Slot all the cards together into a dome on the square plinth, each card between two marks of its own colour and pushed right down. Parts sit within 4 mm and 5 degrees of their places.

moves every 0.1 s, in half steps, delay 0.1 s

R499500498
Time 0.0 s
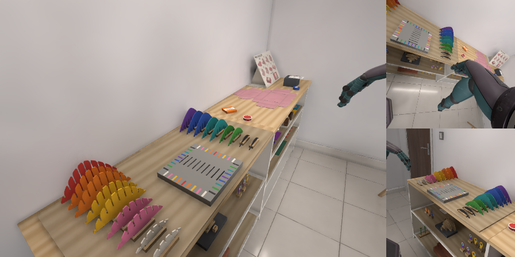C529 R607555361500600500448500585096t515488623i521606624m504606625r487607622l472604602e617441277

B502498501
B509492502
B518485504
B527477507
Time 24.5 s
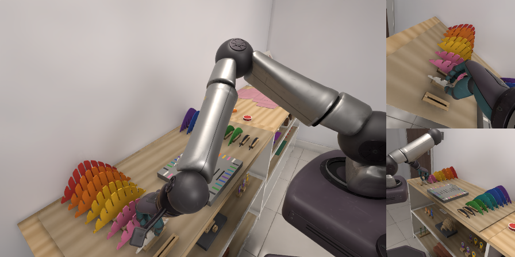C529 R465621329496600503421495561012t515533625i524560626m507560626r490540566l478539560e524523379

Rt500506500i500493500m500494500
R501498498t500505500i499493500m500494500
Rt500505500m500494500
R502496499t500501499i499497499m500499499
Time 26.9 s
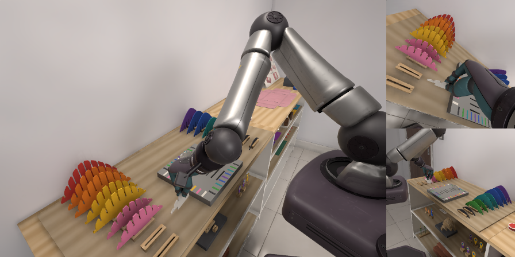C529 R488609353495600503425495565000t514538624i523549625m507552625r490543556l478542551e554508395

R592486593500510500500e630462526
R592490593500510500500e633466517
R589492589500508500500e635472508
R584498586500508500500
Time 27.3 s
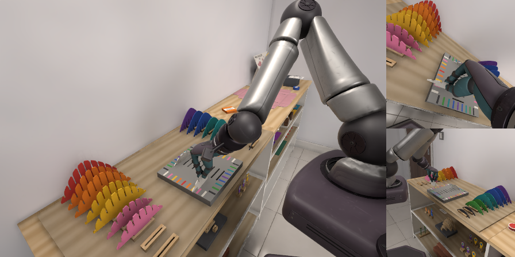C529 R503607369495600503428495569000t514538624i523549625m507552625r490543556l478542551e577502399

R577504576499506498500
R566514565499506498500
R549522549
R529528529
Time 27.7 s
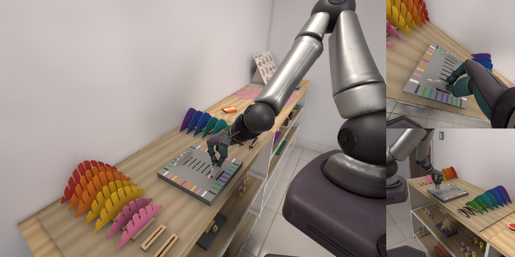C529 R515609381496600503431495572000t514538624i523549625m507552625r490543556l478542551e594500398

R514524515
R505516505t504519493i499496498
hold
hold
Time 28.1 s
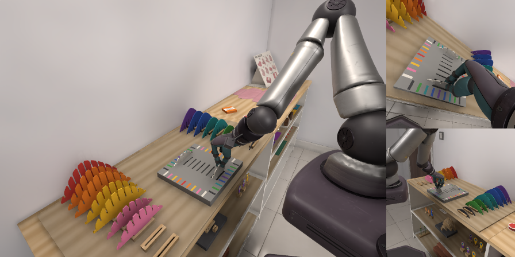C529 R517612383496600503431496572000t514538624i523549625m507552625r490543556l478542551e595503401

R501498498
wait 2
R502504499501502502500
R504508499499502502500
R504512499
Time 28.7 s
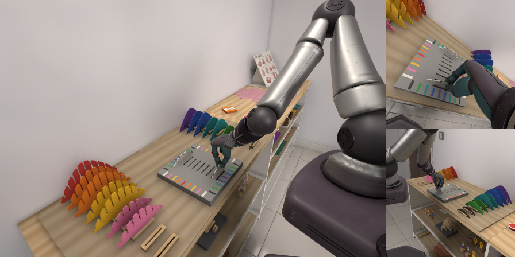C529 R517612383496600503431495572000t514538624i523549625m507552625r490543556l478542551e594504402

R502512499
R501512498
R501512498
R502512499
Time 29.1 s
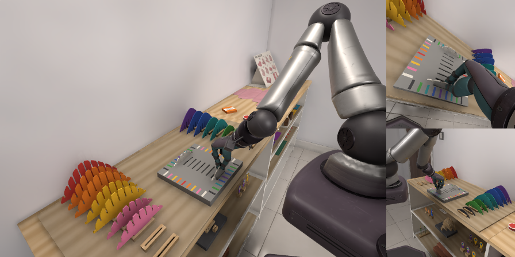C529 R517615383495600502431495573000t514538624i523549625m507552625r490543556l478542551e594507404

R502512499
R502514499
R502514499t504520493i500497499m499491496
R502516499
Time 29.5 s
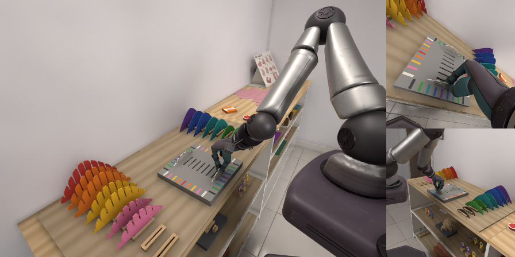C529 R517617383495600502431495573000t514538624i523549625m507552625r490543556l478542551e592509406

R502516499
R501516498
R501512498i498496498m498490494
R502500499
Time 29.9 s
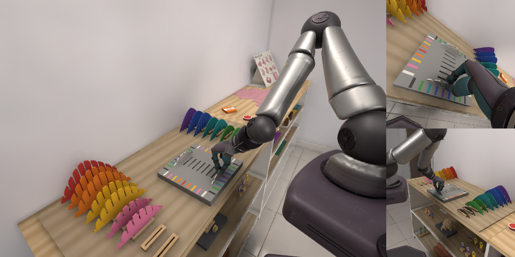C529 R517619383495600502431495573000t514539625i524550626m508553625r490543556l478542551e591511407

R501498498
hold
hold
hold
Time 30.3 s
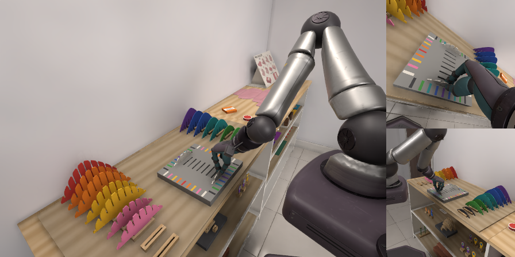C529 R517619383495600502431495573000t514539625i524550626m506553625r490543556l478542551e592511407

hold
Rt504518493i500498499m498490495
Rt502509497m499495498
R502498499t500499500i500501500m501500500
R502494499t500498500i500504501m501502500
R501486498t500496500i500507502m501505500
R499470498t501493500i500512501m500509500r500498502l500499502
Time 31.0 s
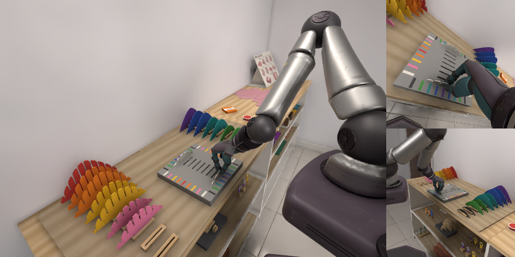C529 R517617383495600502431495573004t514535625i523553626m507556625r490543556l478542551e592510406

R496456495t501494499i500513499m499506500r500499504l500499503
R476448480t501498500i500509500r500497505l501497504
R452446462500498500500i500503499r500499506l501499505
R426452442500496500500i501499500
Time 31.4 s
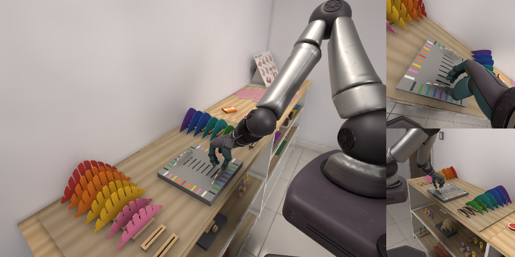C529 R512609379495600502431495572015t515532625i523563626m506561625r490540562l479539556e591502400

R412460429502494499500t500501500r500500504l500500503
R404470423501492498500
R401478420502492499500r500500502l500500502
R401484420500492500500r500500502e386520484
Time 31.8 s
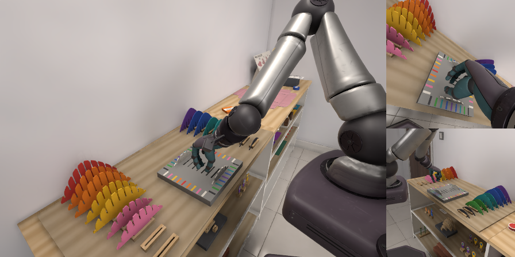C529 R495604366496600503428495569014t515532625i524561626m506561625r490540565l479539559e573501397

R401488420500490500500e387528482
R401492420500490500500e390532477
R401496420502490499500e392532470
R401500422502492499500e394536463
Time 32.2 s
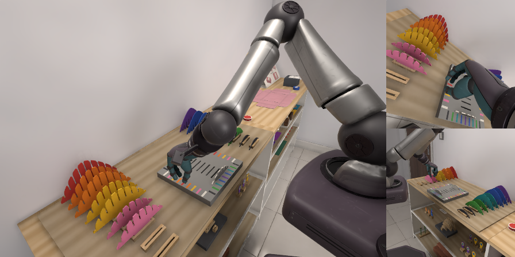C529 R477603352497600503424495565014t515532625i524561626m506561625r490540566l479540559e554506393

R403504421500492500500e399540460
R406512424501492502500e405544456
R414518429e410546454
R430530443501496502500
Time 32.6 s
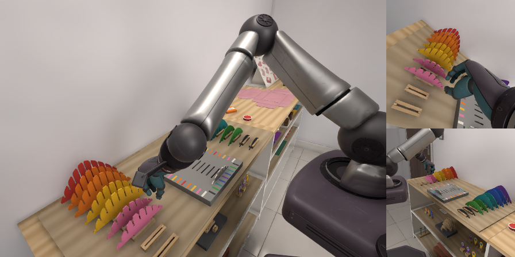C529 R461605339496600503421495562014t515532625i524561626m506561625r490540566l479540559e537513385

R449540458
R473544477500498500500
R489540491
R499526496
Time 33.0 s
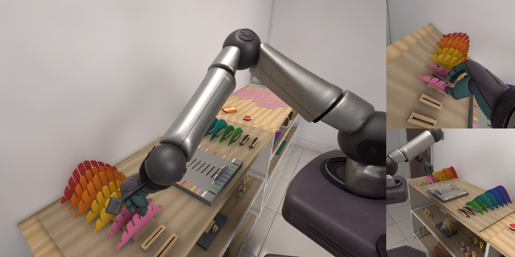C529 R455612335497600503421495561014t515532625i524561626m506561625r490540566l479540559e528519381

hold
hold
hold
R502498501501498502500t500506500i500494500m500495500
R501498502
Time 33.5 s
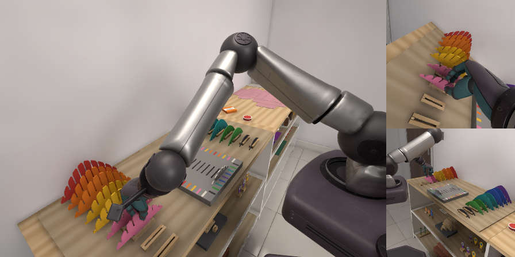C529 R455614335497600503421495561014t515532625i524561626m506561625r490540566l479540559e527520381

R501496504t500506500i500493500m500495500
R501496502t500506500i499493500m500495500
Rt500505500m500495500
Rt500502499i499497499m500497500
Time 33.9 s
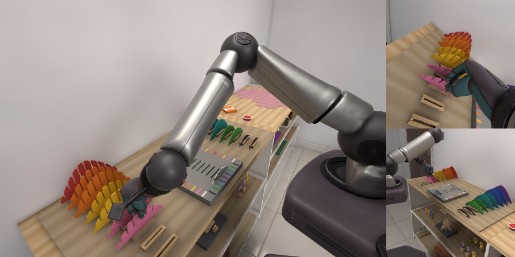C529 R455613336496600504420495560000t515539625i524554627m506554626r490540566l479540559e528520381

R502490499t501508497i499495498m500498498r500500499
R502482499t502516494i498493497m499496497r500500497l500500498
R502466499t503522492i499493497m499495497l501500497e512488505
R504460499r500500497
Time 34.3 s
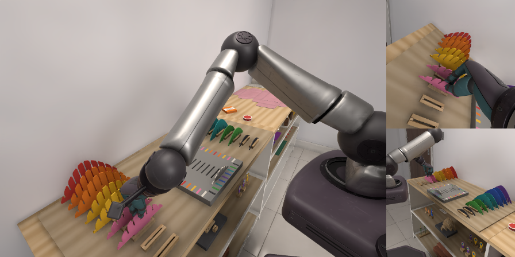C529 R455612336496600504420495560000t515538625i523551626m506552624r490540564l478540558e529519381

R504468501t502521492i498492497m500494498r500500497l501501498
Ri498494497m500493496r500500497l500500498
R502492499r500500497l500500498
hold
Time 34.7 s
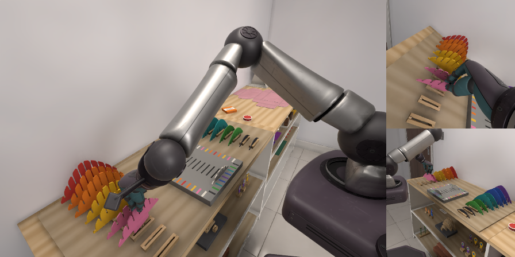C529 R455607336496600504420495560000t514539625i523550625m507553625r490540561l479540555e530517382

R502498499t504520492r500500497l500501498
hold
hold
R511494518r499501498l500501498
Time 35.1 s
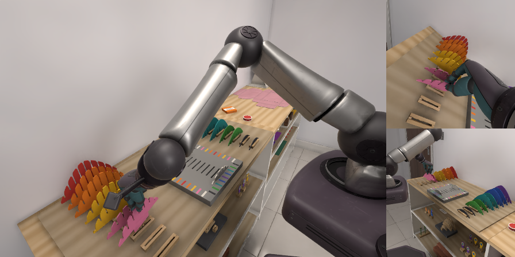C529 R455607336496600504420495560000t514539625i524550625m507553625r491540558l479541553e530517381

R519490538499502502500
R531484566
R541482586499504502500r500502499e567476548
R549480602501506502500e582472554
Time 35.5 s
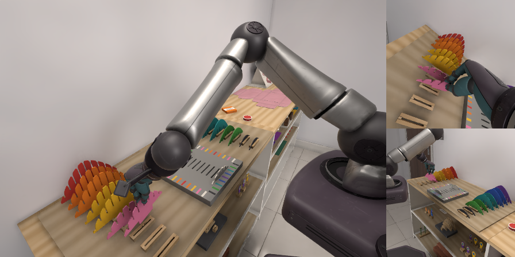C529 R459605345495600503421494561000t514539625i524550625m507553625r490541556l478542551e538513387

R554478610501506502500e591472551
R555478615501506502500e598470547
R556480617501508502500e601474540
R556482617501508502500e601476536
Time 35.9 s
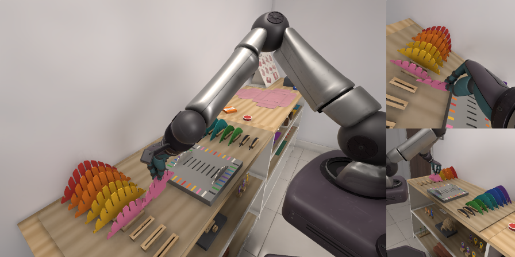C529 R468602365494600503424493564000t514539625i524550625m507553625r490542556l478542551e554508396

R556484617501508502500e600480530
R556486617501508502500e598482524
R556488617501508502500e595486519
R555492613501508504500e590492516
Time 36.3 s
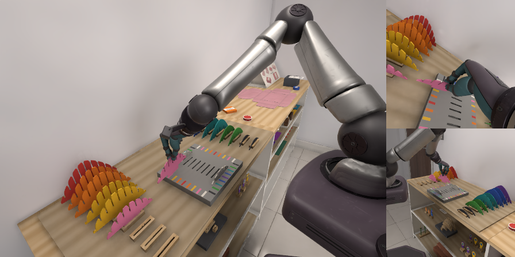C529 R477599385493600504427492568000t514539625i524550625m507553625r490542556l478542551e572505400

R551498608
R545508593501506502500
R536516577t505521492i499495498r500501500
R525524551
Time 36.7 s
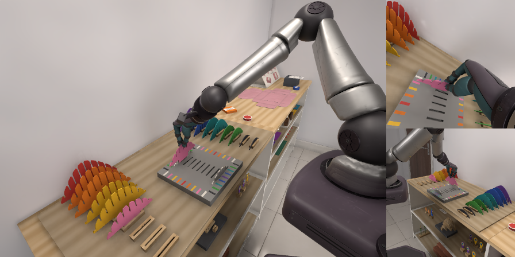C529 R485601404492600504430491570000t514539625i524550625m507553625r490543556l478542551e584505402

R514528529
R507520510
hold
R502502499
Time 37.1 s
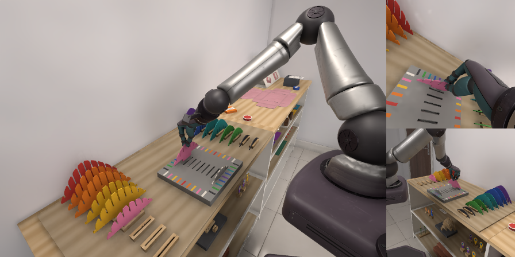C529 R486604406492600504430491570000t514539625i524550625m507553625r490543556l478542551e585507404

hold
hold
hold
R501500498499502498500
R501506498496506495500
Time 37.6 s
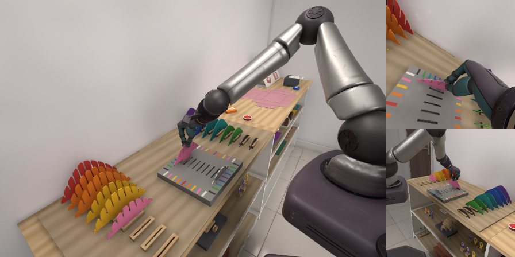C529 R486605406492600504430491571000t514539625i524550625m507553625r490543556l478542551e584508404

R501510498494508493500
R501512498
R501510498
R502510499
